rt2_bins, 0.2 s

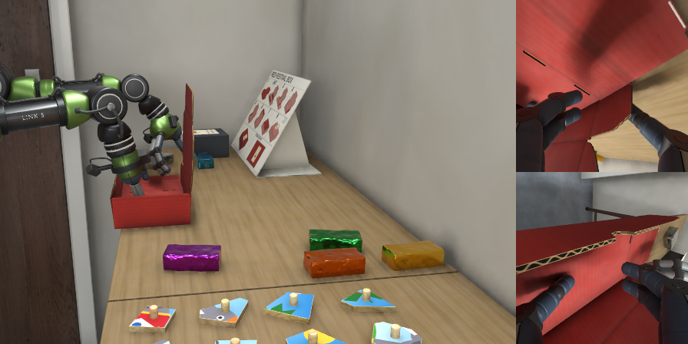R 482 -6 48, 21 67 -71, -16 74 66, 57, tips 0 -43 147, 12 32 147, -12 32 147. L 560 164 47, 16 -51 -85, 81 56 -19, 48, tips 0 33 146, 12 -32 147, -12 -32 146. Base. Camera 526 -1176 394, 18 95 -26, 98 -19 0

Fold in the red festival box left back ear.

0 128 128 127 128 128 128 117 128 132 128 128 128 128 128 128 128 121 128 128 128 128 128 158 128 128 128 128 128 128 128 128 128 128 128 128
